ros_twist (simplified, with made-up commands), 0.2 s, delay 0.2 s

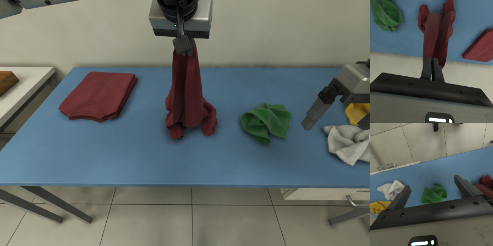R 350 -315 1101, 0 0 -100, 0 100 0, 110. L 531 -6 1172, 51 -12 -85, 20 98 -2, 5. Base. Head 0 48. Camera 119 0 1358, 67 0 -74, 0 -100 0

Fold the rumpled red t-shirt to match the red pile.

right_twist: {linear: {x: 0.000, y: 0.000, z: 0.000}, angular: {x: 0.00, y: 0.00, z: 0.00}}
right_gripper: {position: 0.110}
left_twist: {linear: {x: 0.006, y: 0.002, z: 0.162}, angular: {x: -0.03, y: -0.43, z: -0.14}}
left_gripper: {position: 0.003}
cmd_vel: {linear: {x: 0.000, y: 0.000}, angular: {z: 0.00}}
head: {pan: 0.00, tilt: 0.00}
